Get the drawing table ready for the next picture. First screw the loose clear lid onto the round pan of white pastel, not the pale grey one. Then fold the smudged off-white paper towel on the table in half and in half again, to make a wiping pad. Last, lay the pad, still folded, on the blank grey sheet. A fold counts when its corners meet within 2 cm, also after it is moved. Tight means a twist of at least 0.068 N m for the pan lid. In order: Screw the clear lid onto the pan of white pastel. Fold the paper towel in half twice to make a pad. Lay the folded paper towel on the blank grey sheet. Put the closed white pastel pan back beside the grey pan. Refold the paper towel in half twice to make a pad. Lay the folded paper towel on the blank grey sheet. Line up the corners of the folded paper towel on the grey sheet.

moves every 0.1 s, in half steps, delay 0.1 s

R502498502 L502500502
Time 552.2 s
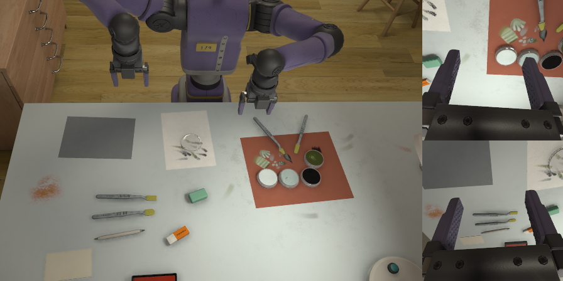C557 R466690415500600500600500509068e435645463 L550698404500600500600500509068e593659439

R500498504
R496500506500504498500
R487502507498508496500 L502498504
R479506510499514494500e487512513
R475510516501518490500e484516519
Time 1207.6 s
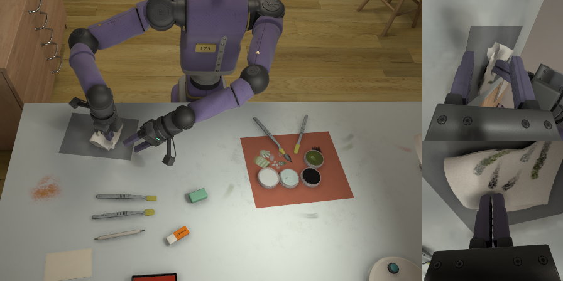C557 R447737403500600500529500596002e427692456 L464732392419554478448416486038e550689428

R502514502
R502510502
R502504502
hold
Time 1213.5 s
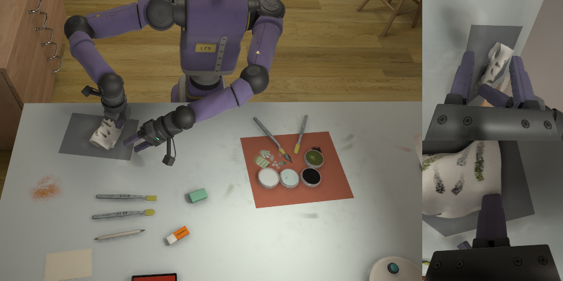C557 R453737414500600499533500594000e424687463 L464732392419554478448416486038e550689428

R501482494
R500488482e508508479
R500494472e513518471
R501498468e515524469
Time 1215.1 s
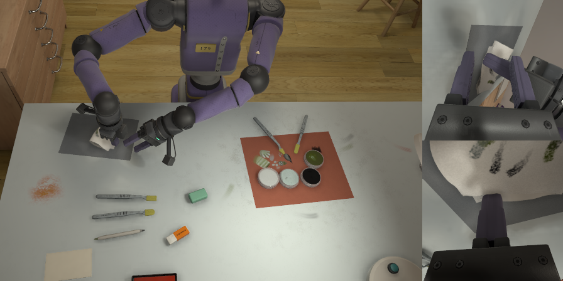C557 R452740399500600500533500594000e430695452 L464732392419554478448416486038e550689428

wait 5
R502500502
hold
R502494502
R502488502
R502482502
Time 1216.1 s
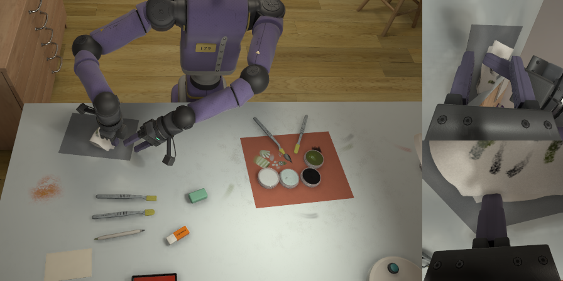C557 R452739399500600500533500594000e430694452 L464732392419554478448416486038e550689428

R502476504
R502472504
R500472504500500500512
R487474507500496500500
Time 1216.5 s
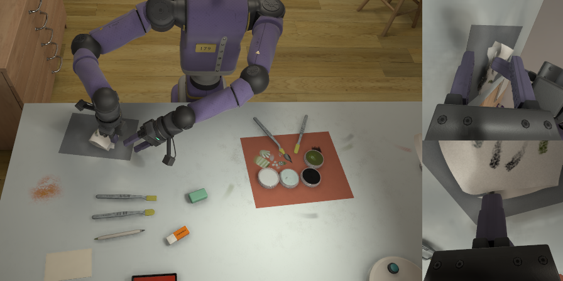C557 R452734399500600499533500594000e430693451 L464732392419554478448416486038e550689428

R473476512500492498533
R456482518500490496500
R446490523499488494529
R442492525499486494500
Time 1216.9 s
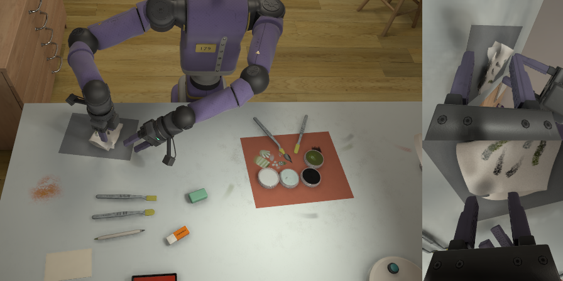C557 R444730402503600500527500596040e426688457 L464732392419554478448416486038e550689428

R442492525498486496519
R452494520498488498500
R469494515498492498500
R485496509
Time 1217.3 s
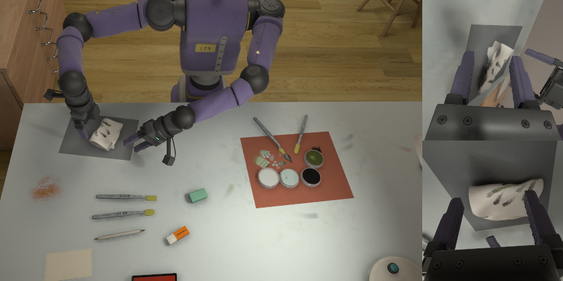C557 R432729406507600499517500599066e423683464 L464732392419554478448416486038e550689428

R497498506500498500500
hold
hold
R503504506502506504494 L499500510500504500493
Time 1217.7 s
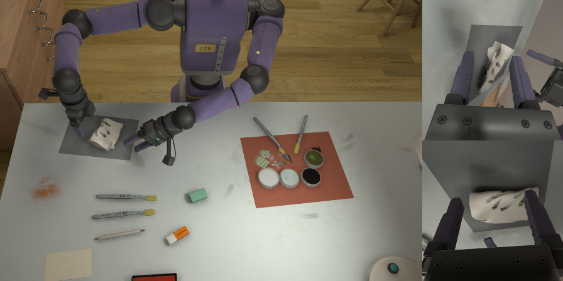C557 R431729407507600499516500599066e423683464 L464732392419554478448416486038e550689428

R507512509501514506484 L493502515500508498477
R511520511501520508500 L486504521500512498500
R511524513501522508500 L480508524500514498462
R509524509501514506500 L480508522500514498500
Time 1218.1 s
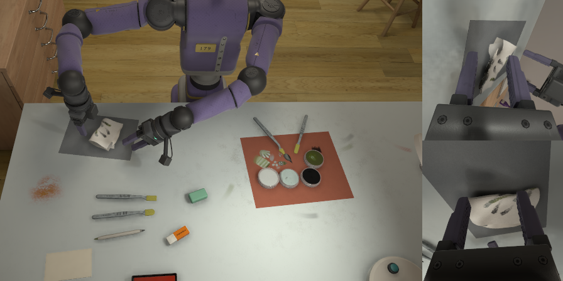C557 R432732408502600500527500596050e423683465 L461733395418555484446417490017e547693429

R505524506500506504500 L482508523500514500500
R506522504500502500500 L487508517500512500500
R504518502 L489508511500508498500
R502510500 L491508509500506498500
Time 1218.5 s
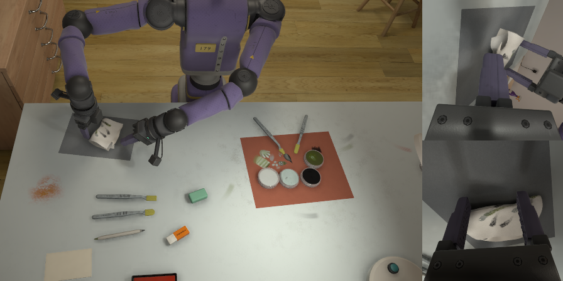C557 R433738409500600500532500595050e423684464 L457736398418556493444417495000e541697432

R502504502 L493508509500506498500
L497504508
L499502508498502500500
R506498503
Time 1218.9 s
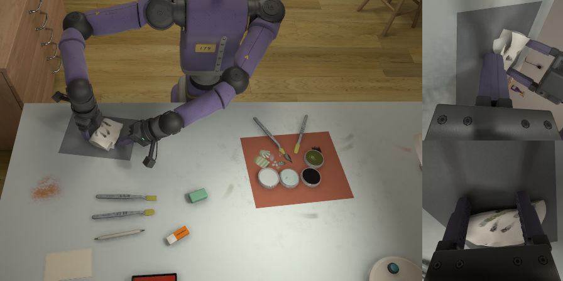C557 R433739409500600500532500595050e423685464 L454738399418557496443418497000e537698434

R508498501
R510498501
R510498501
R510498501
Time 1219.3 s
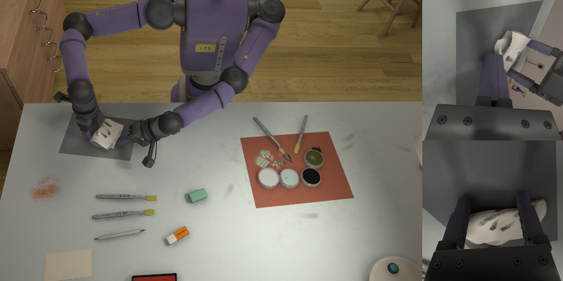C557 R434739408500600500532500595050e424685464 L454738399418557496443418497000e537698434

R510498499
R508498499
R508498501
R508498501
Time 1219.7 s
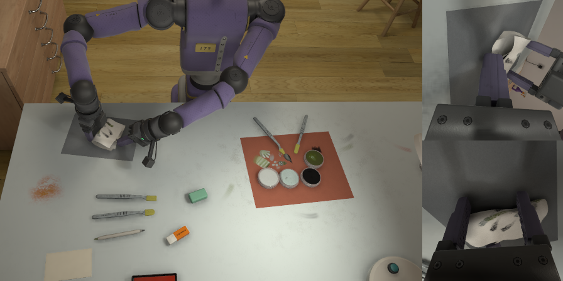C557 R436739408500600500532500595050e424686463 L454738399418557496443418497000e537698434

R506498501
hold
hold
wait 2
R500498504500500500503 L508496505500500500510
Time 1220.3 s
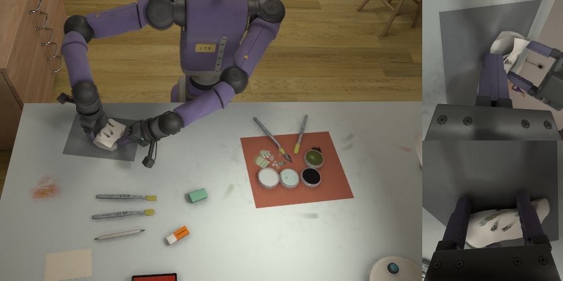C557 R437739408500600500532500595050e424686462 L454738399418557496443418497000e537698434

R496496506 L512496503500500500506
R489492507 L518492500500498500500
R483488507 L526494496500496498508
R486476505498498500500 L527490490500490500500
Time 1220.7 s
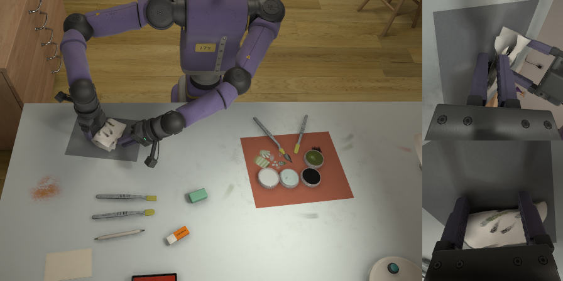C557 R434738408500600500532500595053e423685464 L457737398418557495443418496002e541698432

R488462505498494498509 L527482486500482502530
R490460501499486494500 L527478486498478504500
R490466495499480492504 L527480486498480504509e527482488
R495476494499482494500 L519482490500484504500
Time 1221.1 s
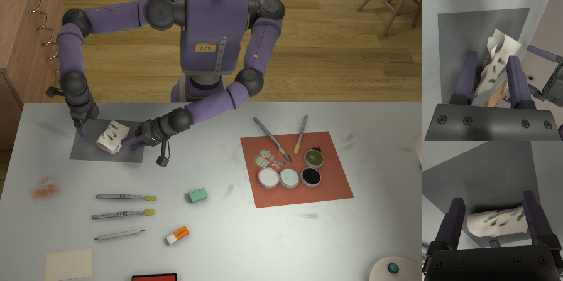C557 R431730408505600499522500598066e423683464 L463733393419555482446417489039e549693429

R496488496498486496500 L512488497502490502500
R498494500 L508492503500496502500
hold
hold
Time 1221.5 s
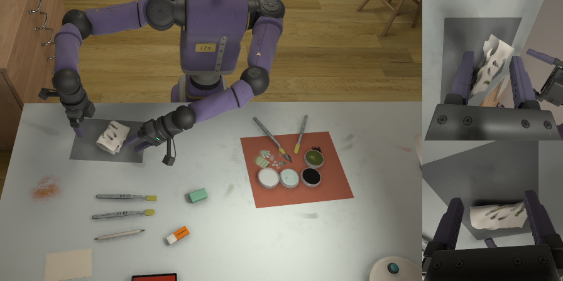C557 R431729407507600499516500599066e423683464 L464732392419554479448416486039e551691428

hold
L514498501
L526496498
L530494499
L528494500
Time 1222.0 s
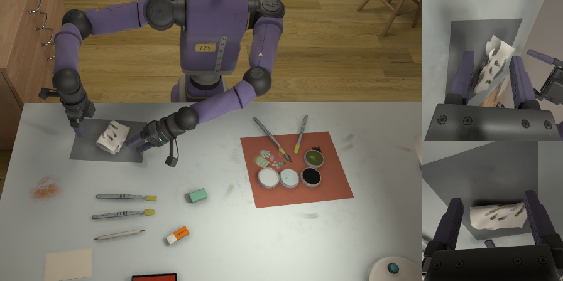C557 R431729407507600499516500599066e423683464 L467732391419554479448416486039e555690427

L518496502
hold
hold
hold
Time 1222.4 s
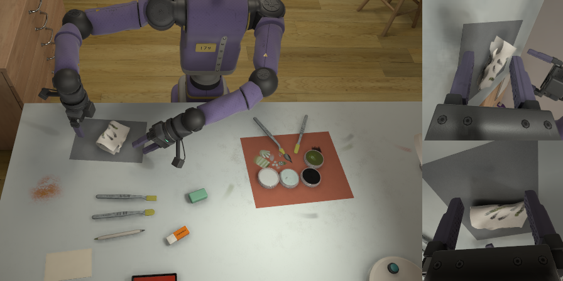C557 R431729407507600499516500599066e423683464 L470731391419554479448416486039e557690427

hold
R516498499500502500491
R532500497500504502473
R547500492500506504500
R557500489500508504462
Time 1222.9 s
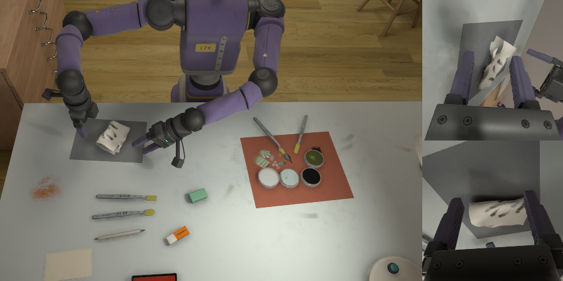C557 R435729406505600499518500598052e424685462 L470731391419554479448416486039e557690427

R563502489502510504500
R565502490502510504477
R563504489500510504500
R557506491500508504493
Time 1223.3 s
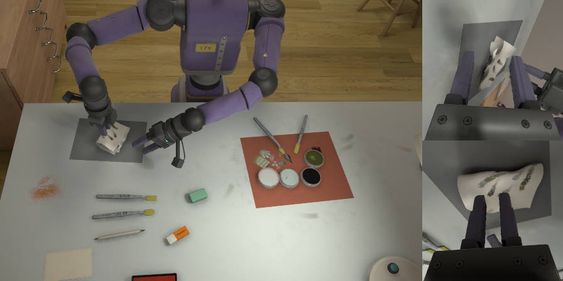C557 R449730403502600500526500597005e428691454 L470731391419554479448416486039e557690427

R541512493502506502500
R524520498
R512522501
R504520502498500500500
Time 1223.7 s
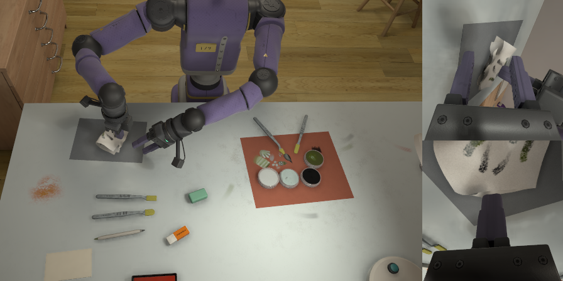C557 R456734401500600500529500596000e431694450 L470731390419554479448416486039e557690427

R500518504
R500516504
R502514502
R502514502
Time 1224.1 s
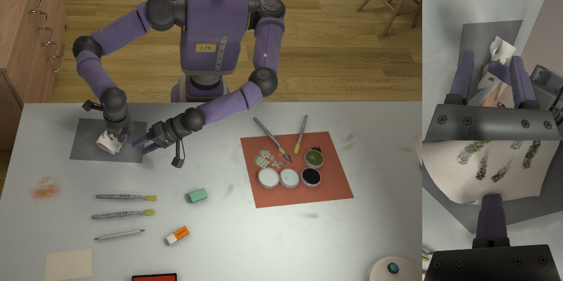C557 R456738401500600500529500596000e431695451 L470731391419554479448416486039e557690427

R502510502
R502504502
hold
R502500502
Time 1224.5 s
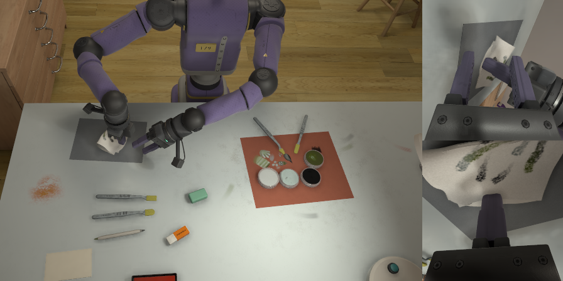C557 R456740401500600500529500596000e431696451 L470731391419554479448416486039e557690427

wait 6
R502494502
R502488502
R502482502
R502478504
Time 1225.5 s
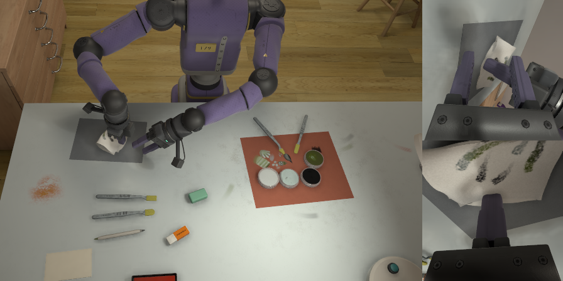C557 R456738401500600500529500596000e431695451 L470731390419554479448416486039e557690427

R500478504
R496480502
R486486501
R478494500
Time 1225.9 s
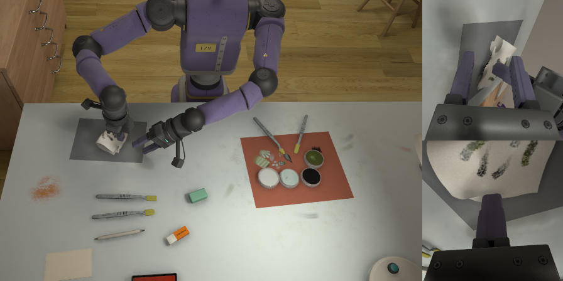C557 R455734401500600500529500596000e430694451 L470731391419554479448416486039e557690427

R484504501
R492510501
R498514502
R502516502
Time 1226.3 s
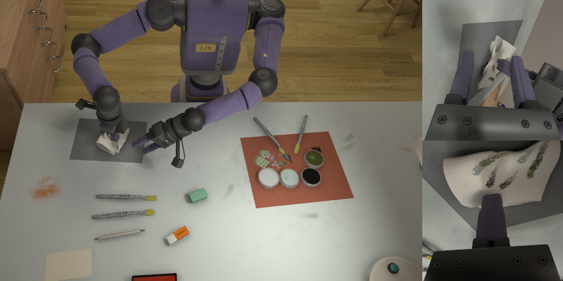C557 R452736400500600500529500596000e430694452 L470731391419554479448416486039e557690427

R502516502
R502514504
R502510504
R502506502
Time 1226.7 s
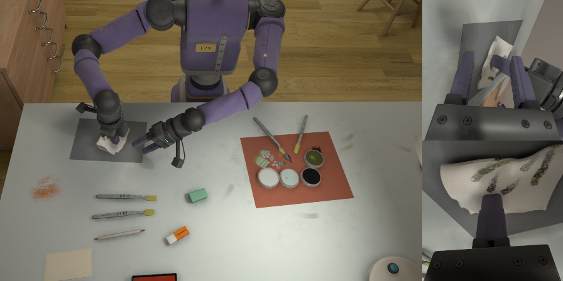C557 R452739400500600500529500596000e430695453 L470731391419554479448416486039e557690427

hold
hold
hold
hold
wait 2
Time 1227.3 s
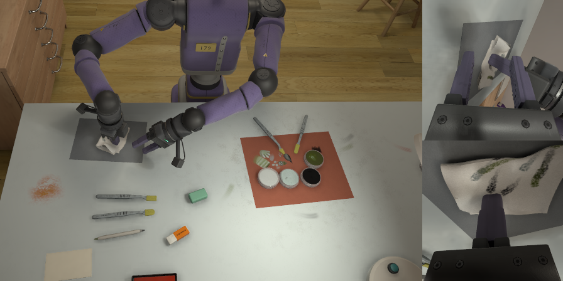C557 R452740400500600500529500596000e430695452 L470731391419554479448416486039e556691427

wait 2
R502496502
R502490502
R502484504
R502478504
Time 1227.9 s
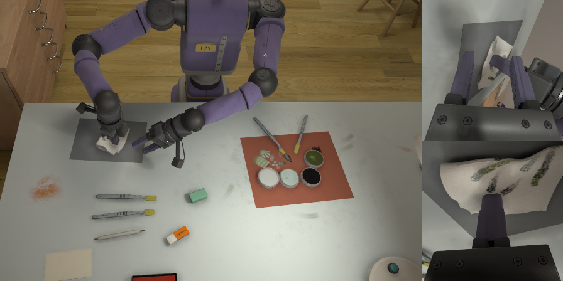C557 R452738400500600500529500596000e430694452 L470731390419554479448416486039e557690427

R502474502
R500472504500500500510
R494472505500498500509
R485472509500496500530
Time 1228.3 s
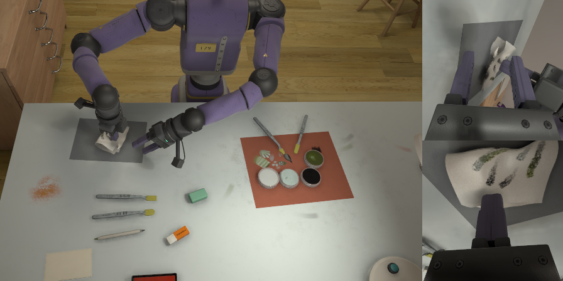C557 R451732401500600500529500596010e429692452 L470731390419554479448416486039e557690427

R467480513500494496500
R450488520499490494540
R442492523499488494540
R444494521498488496540
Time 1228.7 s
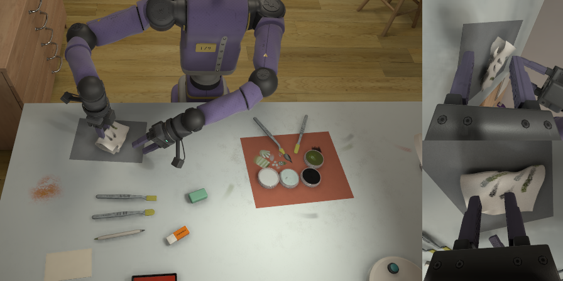C557 R441729404504600499522500598040e425687459 L470731391419554479448416486039e557690427

R454494518498490496527
R469496513498492498500
R485496509
hold
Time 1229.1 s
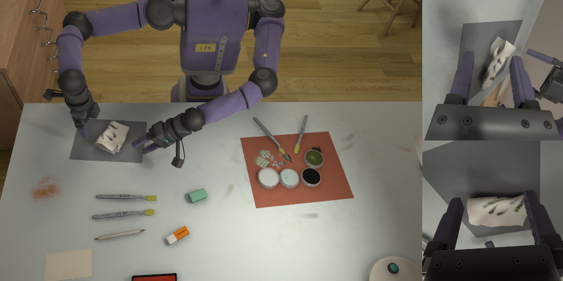C557 R433729406507600499516500599067e423684463 L470731391419554479448416486039e557690427

R502498504500500500500
hold
R504500502500500500484
R513500493500504502500
R525498484502508504460
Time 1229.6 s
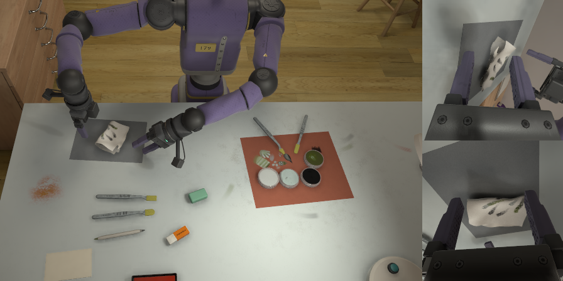C557 R434729406506600499517500599058e424685462 L470731391419554479448416486039e557690427

R538498473501512506462
R547500466501514506460
R545504470501514506471
R536508477499512506500
